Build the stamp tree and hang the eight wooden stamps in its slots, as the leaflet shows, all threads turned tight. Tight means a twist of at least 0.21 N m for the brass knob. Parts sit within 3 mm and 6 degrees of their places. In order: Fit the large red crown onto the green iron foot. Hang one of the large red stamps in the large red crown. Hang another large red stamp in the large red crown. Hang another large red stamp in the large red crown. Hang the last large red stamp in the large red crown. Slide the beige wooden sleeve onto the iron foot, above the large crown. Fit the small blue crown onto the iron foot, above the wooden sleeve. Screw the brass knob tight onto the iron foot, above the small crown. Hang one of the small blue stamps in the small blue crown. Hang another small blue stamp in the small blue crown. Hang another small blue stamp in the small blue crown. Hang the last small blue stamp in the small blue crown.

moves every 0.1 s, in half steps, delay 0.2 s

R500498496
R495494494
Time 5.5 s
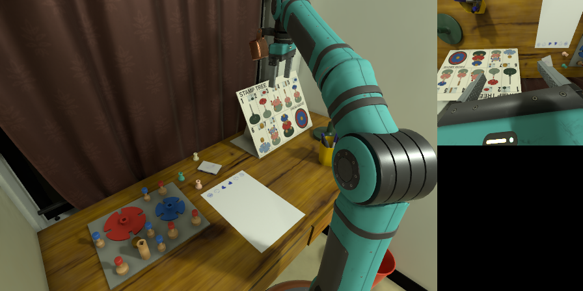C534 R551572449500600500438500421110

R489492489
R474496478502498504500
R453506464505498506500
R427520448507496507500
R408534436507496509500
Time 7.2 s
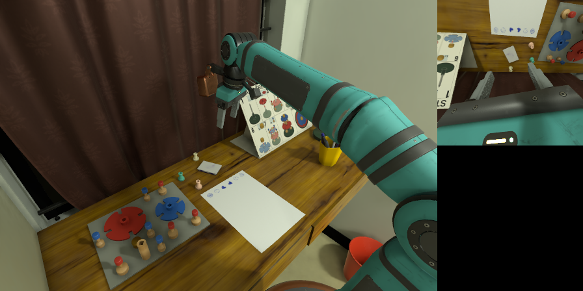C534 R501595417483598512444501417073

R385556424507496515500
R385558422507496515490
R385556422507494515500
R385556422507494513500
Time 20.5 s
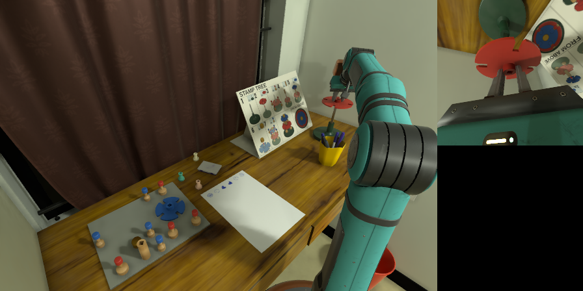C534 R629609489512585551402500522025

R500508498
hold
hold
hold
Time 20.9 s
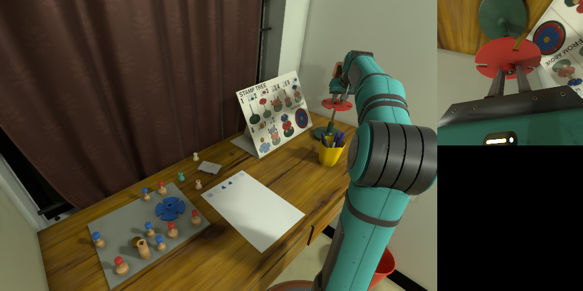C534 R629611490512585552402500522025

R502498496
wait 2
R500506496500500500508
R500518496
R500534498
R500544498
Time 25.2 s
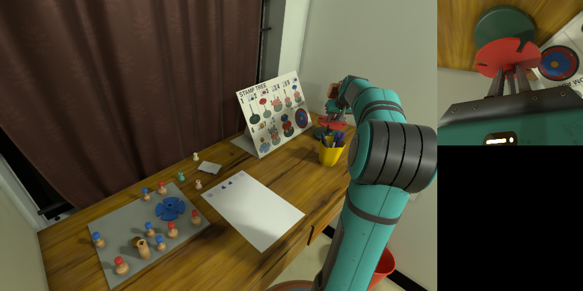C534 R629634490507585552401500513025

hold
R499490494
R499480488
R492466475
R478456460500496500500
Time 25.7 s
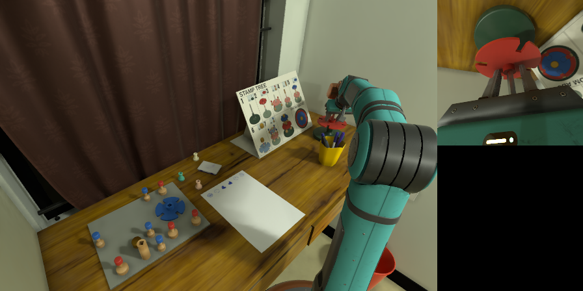C534 R629634490507585552401500513039

R459450439500492500500
R435452421500488500500
R416458407500484500500
R403464400500482500500
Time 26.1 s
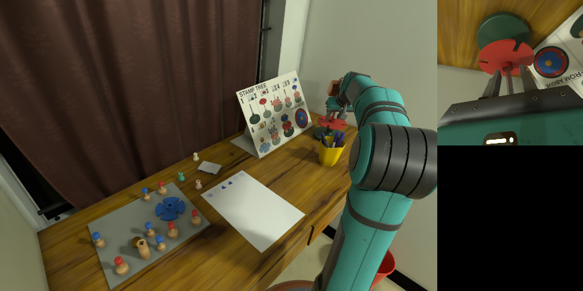C534 R626628485506585552401500511039

R395470397500480500500
R391476397500480500500
R387480399500478502500
R385482402500478502500
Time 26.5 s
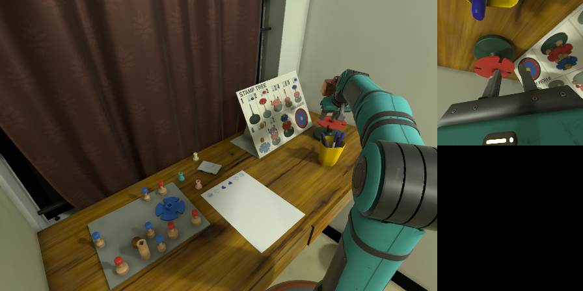C534 R609622468501585553400501501039

R383482402500478502500
R381484404498478500500
R381486404498476500500
R381488406498476500500
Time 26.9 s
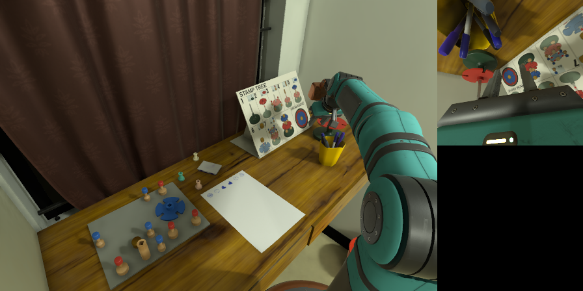C534 R594620455496585553400500491039

R379490406500476502500
R379490406500476502500
R379494406500476502493
R379494406500476502500
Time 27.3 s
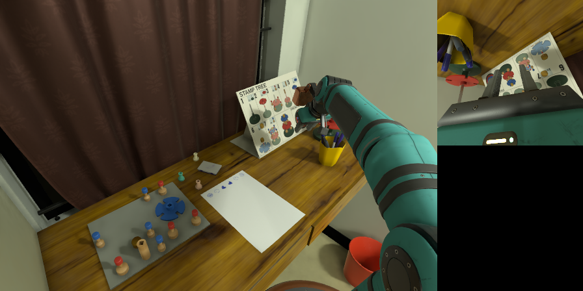C534 R575618441490585551402501479039

R380496408498476502500
R380496408498478502500
R380498408500476502500
R380500408500476502500
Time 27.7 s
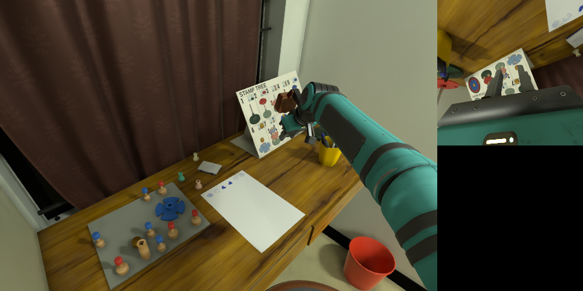C534 R553618425482585549406501465032

R379502406500476502500
R379502406498476500500
R379504406498476500500
R379506406498476502500
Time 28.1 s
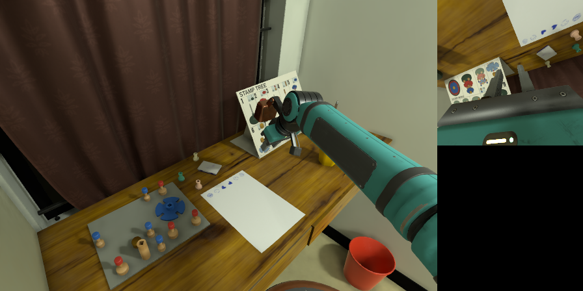C534 R534618411476585547411501454032

R380508408500478502500
R380510408500478502500
R379512406498476502500
R379514406498476502500
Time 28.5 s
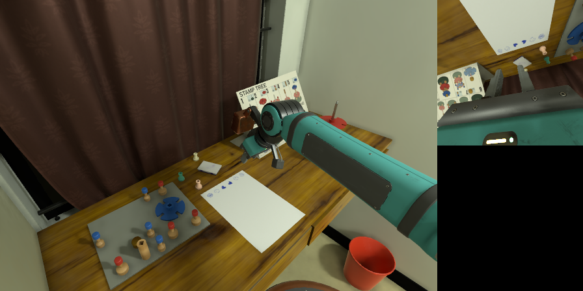C534 R515619396471585544418501443032

R379516406498476502500
R379518406498476502500
R379520406498476502500
R379522406498476502500
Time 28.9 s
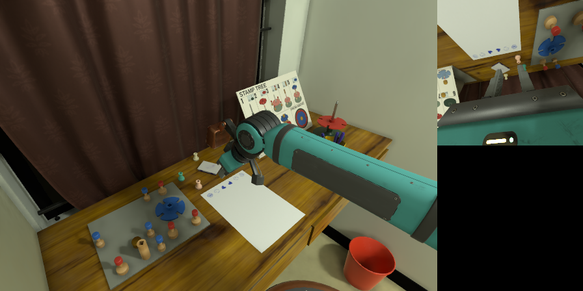C534 R496621382466585540425501434032

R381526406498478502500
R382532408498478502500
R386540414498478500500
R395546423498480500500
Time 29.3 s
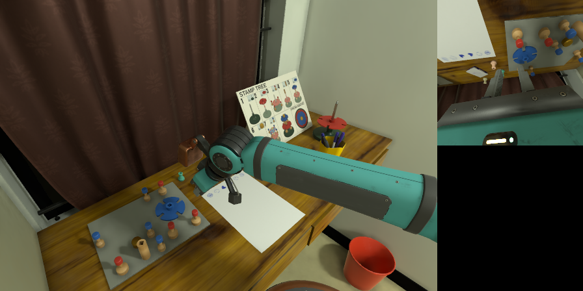C534 R480625369462585536433501426032

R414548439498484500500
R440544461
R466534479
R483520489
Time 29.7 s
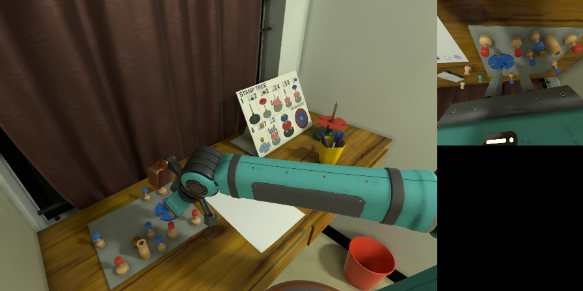C534 R463631357459586531441501419032

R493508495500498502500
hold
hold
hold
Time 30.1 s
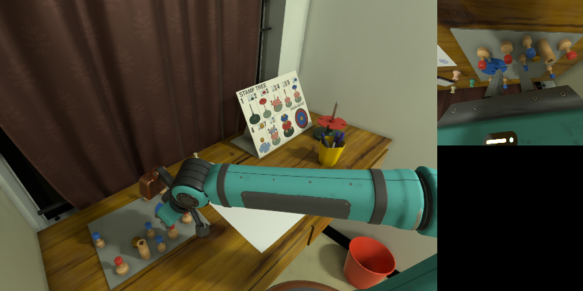C534 R459636355458586530443500418032

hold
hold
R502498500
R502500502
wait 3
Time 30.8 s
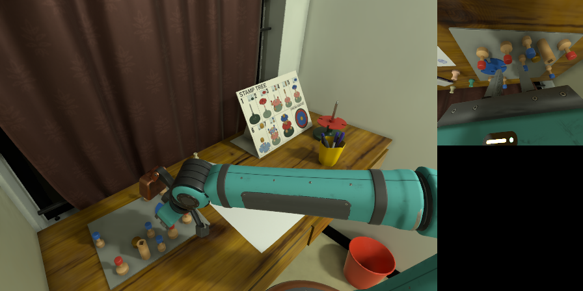C534 R459636355457585530443500418032

R502506500
R502516500
R500526502
R498532502
R496530502
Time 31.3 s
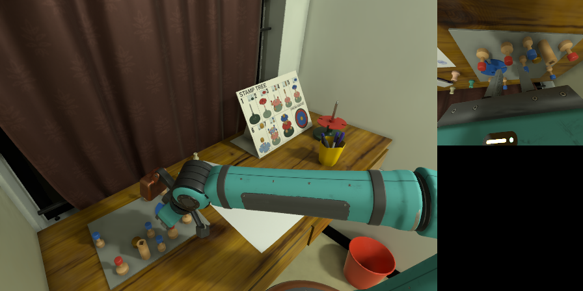C534 R459638355457585530443500418032

R496522500
R498512500
hold
hold
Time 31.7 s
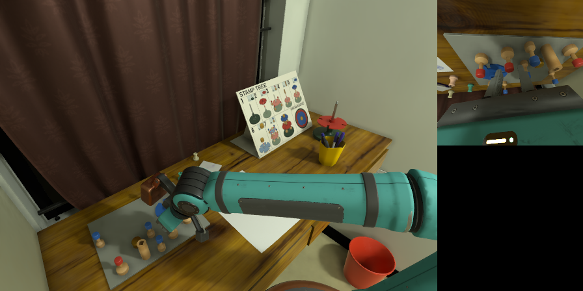C534 R458642356457585530443500418032

R502500500500500500468
hold
hold
hold
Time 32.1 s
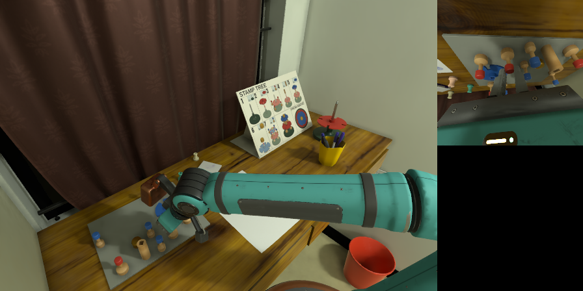C534 R458643356457585530443500418017

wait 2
R504486500
R508474501
R523456506500502500500
R543446514498504498500
R573440528498508496500
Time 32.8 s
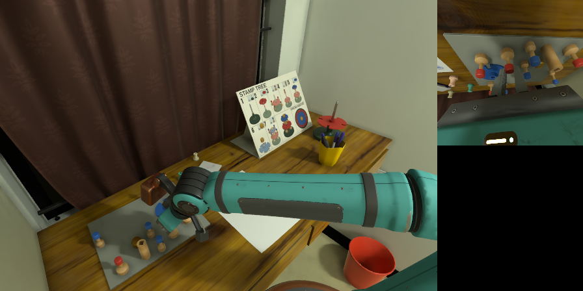C534 R458641356457585530443500418017

R596440540498510496500
R615444550498514496500
R625448557497514494500
R630452563497514494500
